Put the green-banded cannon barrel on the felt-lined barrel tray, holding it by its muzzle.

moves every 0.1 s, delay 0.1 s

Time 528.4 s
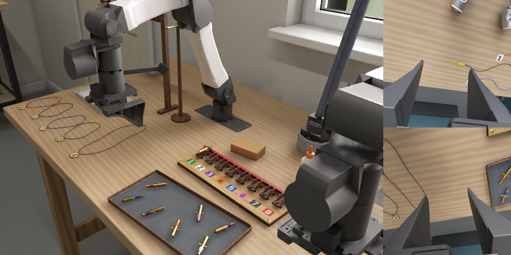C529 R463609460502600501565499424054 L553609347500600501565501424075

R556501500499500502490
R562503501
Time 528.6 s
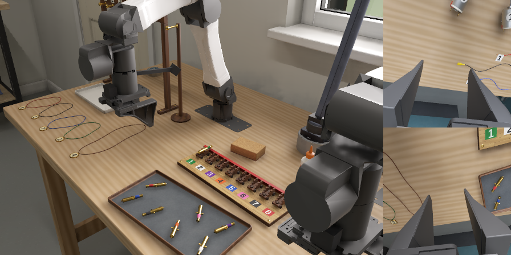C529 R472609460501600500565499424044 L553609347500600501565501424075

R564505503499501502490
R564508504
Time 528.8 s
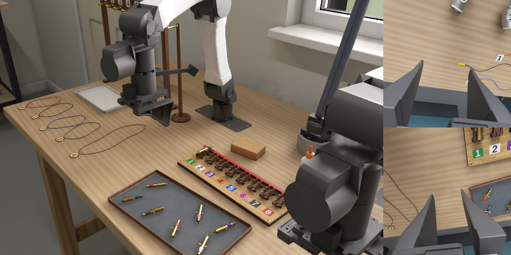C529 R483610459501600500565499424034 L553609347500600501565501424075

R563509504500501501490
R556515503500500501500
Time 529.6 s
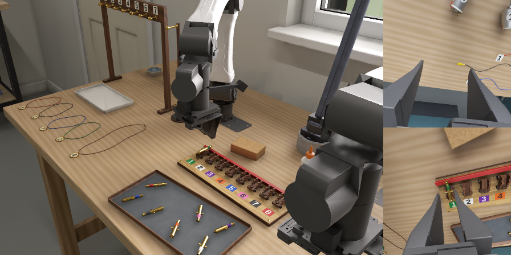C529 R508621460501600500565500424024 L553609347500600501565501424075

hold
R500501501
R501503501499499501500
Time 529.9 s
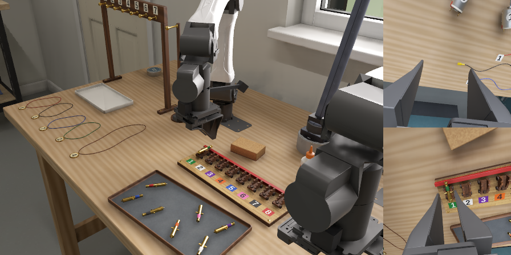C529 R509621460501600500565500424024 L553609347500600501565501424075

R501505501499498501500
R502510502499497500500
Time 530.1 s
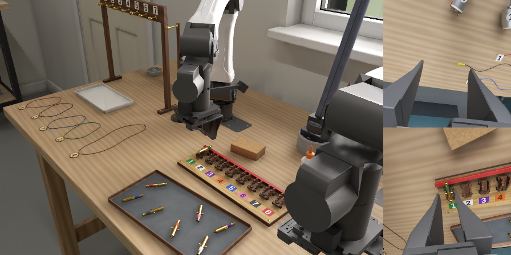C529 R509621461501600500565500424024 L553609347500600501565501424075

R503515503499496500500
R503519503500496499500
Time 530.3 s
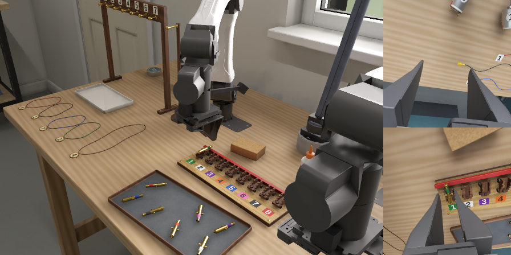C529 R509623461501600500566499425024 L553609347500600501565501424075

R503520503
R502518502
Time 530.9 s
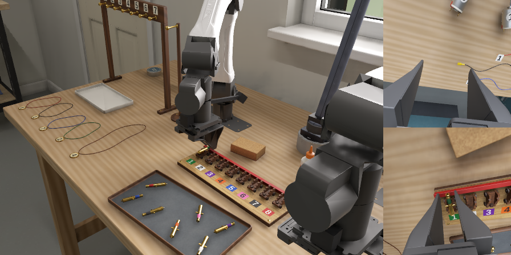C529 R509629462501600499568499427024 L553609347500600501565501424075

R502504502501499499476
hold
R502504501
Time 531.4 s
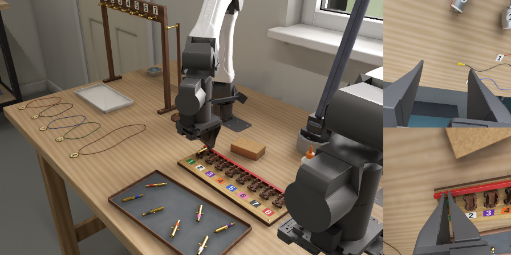C529 R509630462501600499568498426005 L553609347500600501565501424075

R500496500
R499488498499499500500
R497475496
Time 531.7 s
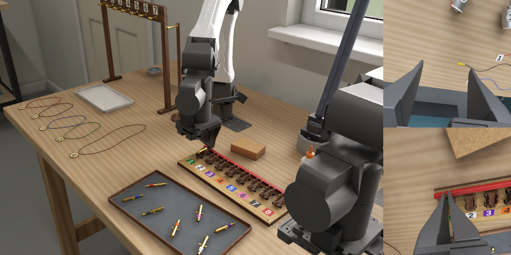C529 R509629462501600499568499426005 L553609347500600501565501424075

R494467491
R487471477498501501500
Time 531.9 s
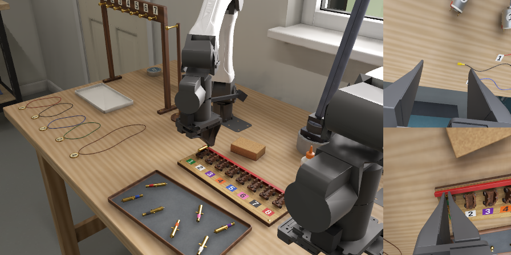C529 R509626462501600500568499427005 L553609347500600501565501424075

R481482462499503501500
R476494451500504501500
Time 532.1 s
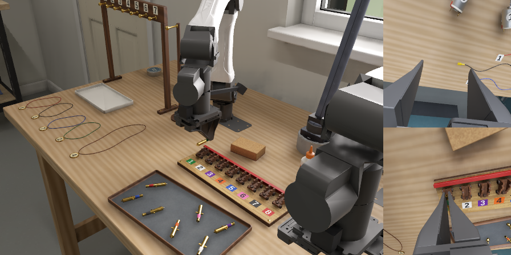C529 R507620457501600498568498426005 L553609347500600501565501424075

R474501446501505501500
R473503445501505501500
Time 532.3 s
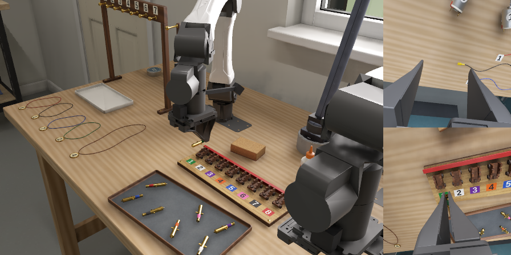C529 R503620449500600498566498425005 L553609347500600501565501424075

R472504445500505501500
R472506446500505501500
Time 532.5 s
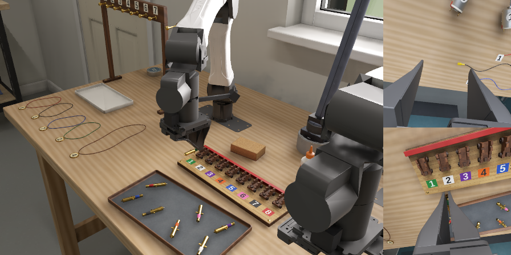C529 R499620439500600498564499423005 L553609347500600501565501424075

R472508449
R476515456500503500500
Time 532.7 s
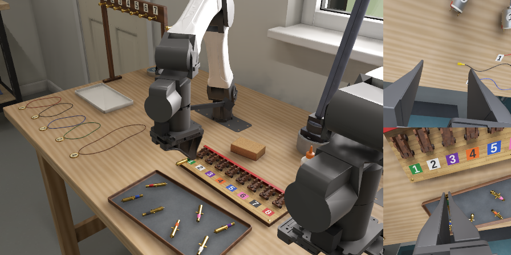C529 R494621430499600497563498422005 L553609347500600501565501424075

R481521464500503501500
R487522477
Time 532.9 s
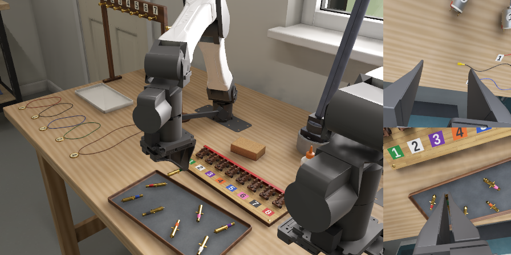C529 R490623422499600496562498421005 L553609347500600501565501424075

R491517486
R494511492
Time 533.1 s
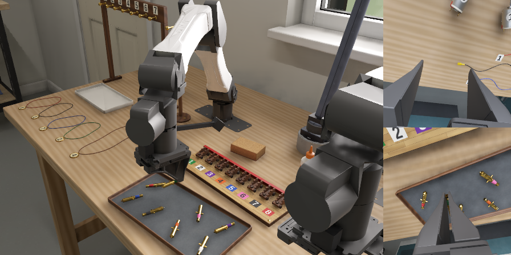C529 R489626418498600497561498421005 L553609347500600501565501424075

hold
hold
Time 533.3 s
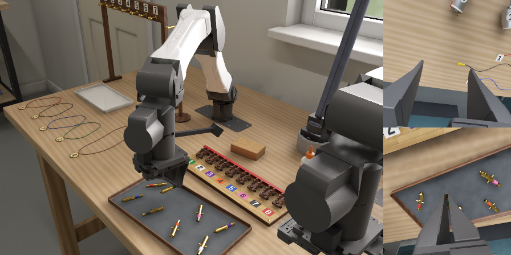C529 R488628417499600497561499421005 L553609347500600501565501424075

hold
R496505498500501500500
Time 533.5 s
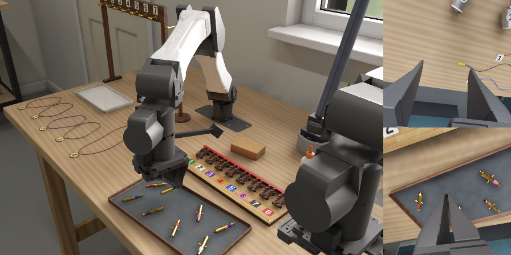C529 R488628417499600497561499421005 L553609347500600501565501424075

R496508499
R496513501501501499500
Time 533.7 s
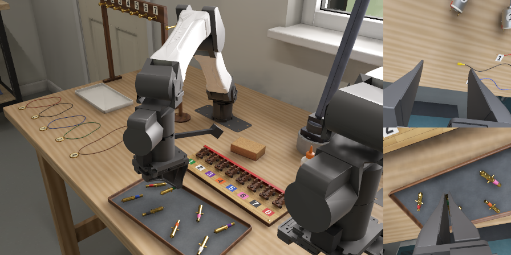C529 R488628417499600497561498421005 L553609347500600501565501424075

R497519504502500498500
R498523506503500497500
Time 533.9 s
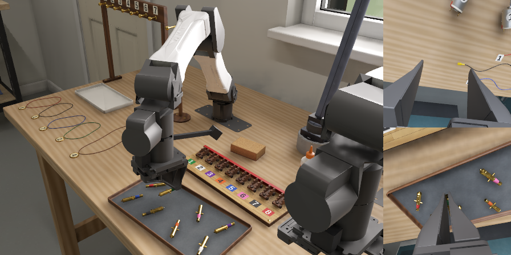C529 R488630417499600497561498421005 L553609347500600501565501424075

R498523505
R499518503502500498500
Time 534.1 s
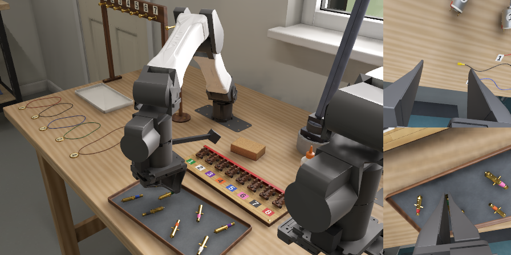C529 R487634418500600498561499421005 L553609347500600501565501424075

R500514502
hold
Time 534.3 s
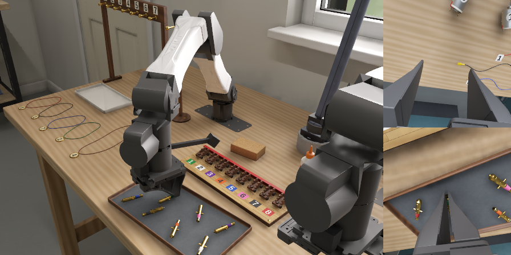C529 R487634418500600498561499421005 L553609347500600501565501424075

hold
R500509502501500499514
hold
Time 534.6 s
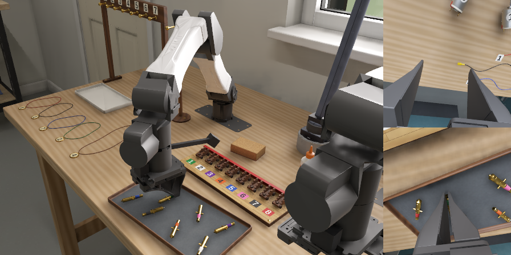C529 R487634418500600498561499421005 L553609347500600501565501424075

hold
hold
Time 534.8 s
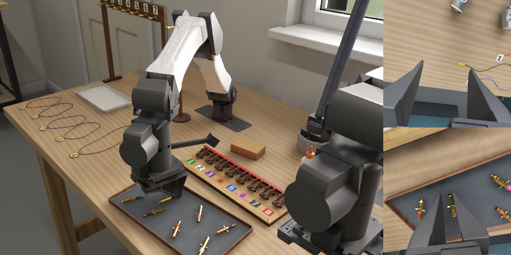C529 R487634418500600499561499421019 L553609347500600501565501424075

R500503500
R499492498499500499500
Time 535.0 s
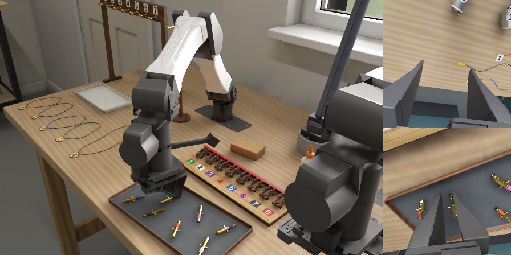C529 R487634418500600499561499421019 L553609347500600501565501424075

R500478499499500500500
R501462502498500500500
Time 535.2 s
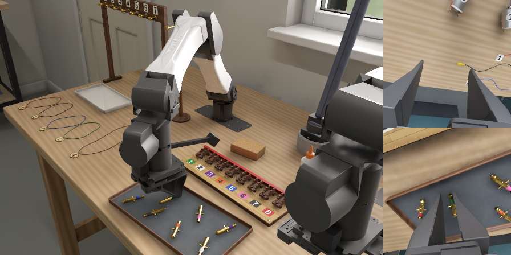C529 R487632419501600499561499421019 L553609347500600501565501424075

R503453511
R507451522498500500500
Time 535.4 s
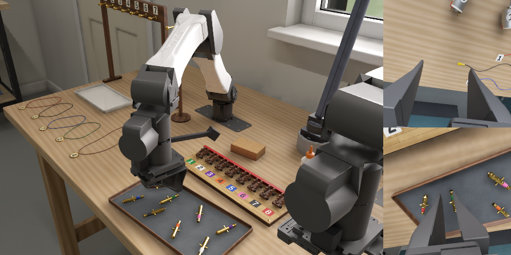C529 R488625421501600500561499421019 L553609347500600501565501424075

R507458526
R507471525
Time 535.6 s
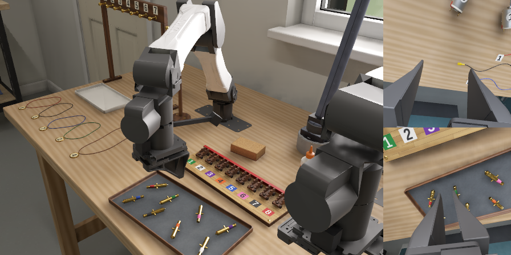C529 R489619424500600499561499421019 L553609347500600501565501424075

R505484519
hold
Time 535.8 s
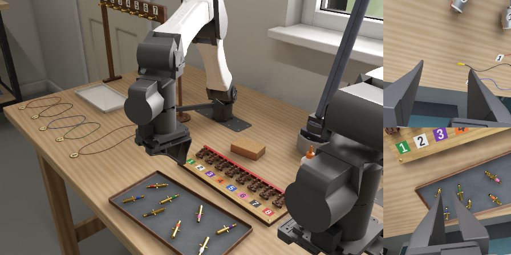C529 R490616427500600498561498421019 L553609347500600501565501424075

hold
hold
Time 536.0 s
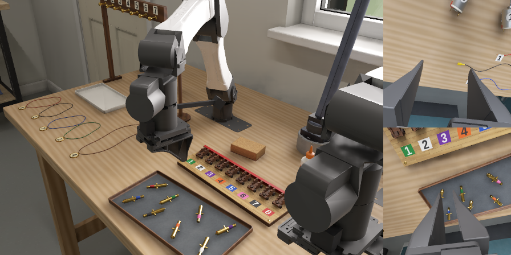C529 R490616428500600499561499421019 L553609347500600501565501424075

hold
hold
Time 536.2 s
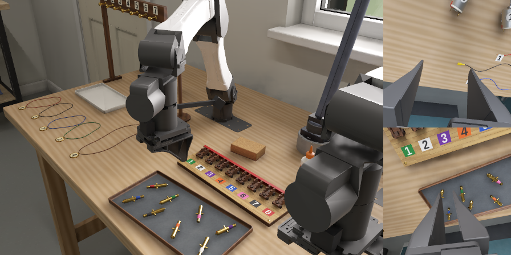C529 R490616428500600499561499421019 L553609347500600501565501424075

hold
R500496504
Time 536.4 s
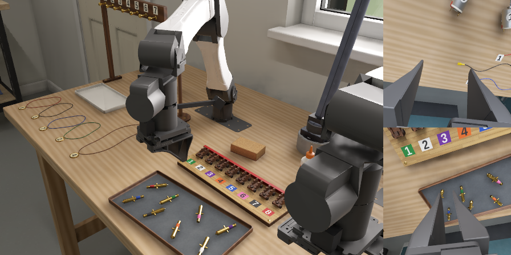C529 R490616428500600499561499421019 L553609347500600501565501424075

hold
hold
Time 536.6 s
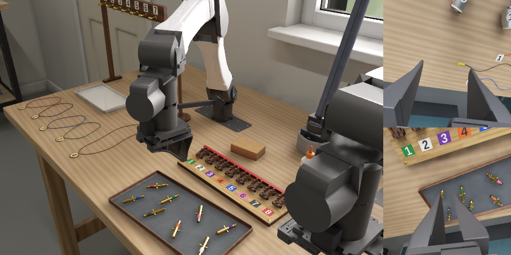C529 R490616428500600499561499421019 L553609347500600501565501424075

hold
hold
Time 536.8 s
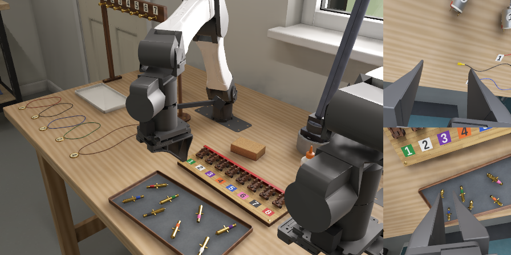C529 R490616428500600499561499421019 L553609347500600501565501424075

done
